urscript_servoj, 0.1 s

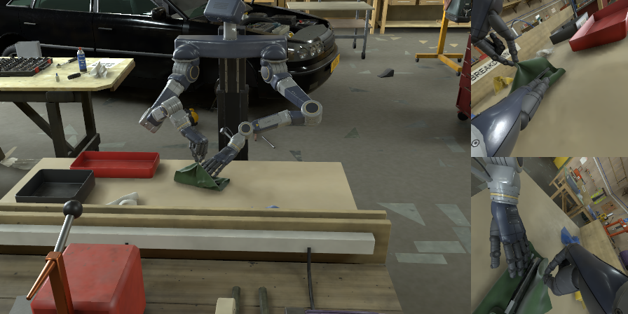R joints 31 55 -52 84 65 -82 -45, 555 -102 938, 18 -5 -98, 27 96 0, 0, tips 15 40 123, 16 54 124, 7 45 63, -11 43 56, -22 42 51. L joints 33 62 -112 100 18 -37 64, 446 -43 809, 9 -23 -97, -77 60 -21, 30, tips 55 -104 75, 27 -143 97, 4 -153 102, -18 -144 98, -39 -123 85. Torso joints 561. Base. Camera 2239 151 1744, -90 -5 -43, -6 100 -1
servoj([0.5448, 0.9644, -0.9079, 1.4620, 1.1354, -1.4339, -0.7901]) # right
rq_move(255) # right
set_thumb([0.015, 0.040, 0.123]) # right
set_index([0.016, 0.054, 0.124]) # right
set_middle([0.007, 0.045, 0.063]) # right
set_ring([-0.011, 0.043, 0.056]) # right
set_little([-0.022, 0.042, 0.051]) # right
servoj([0.5840, 1.0837, -1.9531, 1.7456, 0.3123, -0.6530, 1.1100]) # left
rq_move(176) # left
set_thumb([0.055, -0.104, 0.075]) # left
set_index([0.027, -0.143, 0.097]) # left
set_middle([0.004, -0.153, 0.102]) # left
set_ring([-0.018, -0.144, 0.098]) # left
set_little([-0.039, -0.123, 0.085]) # left
set_torso([0.561])
set_base([0.000, 0.000, 0.0000])

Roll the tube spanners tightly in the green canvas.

servoj([0.5454, 0.9619, -0.9092, 1.4620, 1.1340, -1.4320, -0.7915]) # right
set_thumb([0.019, 0.064, 0.112]) # right
set_index([0.021, 0.031, 0.112]) # right
set_middle([0.007, 0.044, 0.064]) # right
set_ring([-0.011, 0.043, 0.055]) # right
servoj([0.5725, 1.0649, -1.9634, 1.7405, 0.2742, -0.6601, 1.1368]) # left
rq_move(177) # left
set_middle([0.004, -0.153, 0.103]) # left
set_torso([0.562])
